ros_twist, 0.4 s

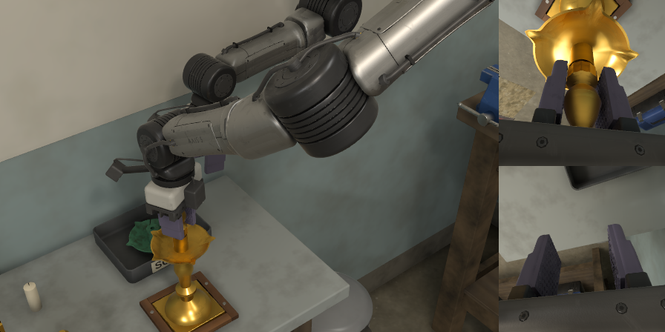R 269 -233 1008, 9 -1 -100, -10 -99 0, 48. L 419 -89 1026, 0 0 -100, -88 -48 0, 29. Base. Camera 792 653 1769, -46 -65 -61, -81 59 -2

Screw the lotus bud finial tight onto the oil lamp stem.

right_twist: {linear: {x: 0.000, y: 0.000, z: 0.000}, angular: {x: 0.00, y: 0.00, z: 0.00}}
right_gripper: {position: 0.048}
left_twist: {linear: {x: 0.001, y: 0.000, z: 0.002}, angular: {x: 0.00, y: 0.00, z: -0.35}}
left_gripper: {position: 0.000}
cmd_vel: {linear: {x: 0.000, y: 0.000}, angular: {z: 0.000}}
